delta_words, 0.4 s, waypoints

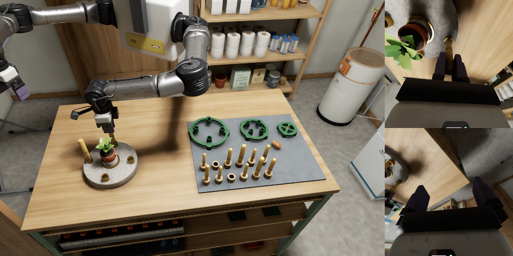R -638 601 728, 0 100 0, -92 0 40, 94. L -309 732 680, 0 100 0, -13 0 99, 17. Base. Camera 882, 2 73 68, 100 -2 0

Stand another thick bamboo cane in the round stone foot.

R right 0 L down 1 near 1 tipaway 0 open 14 B500500500
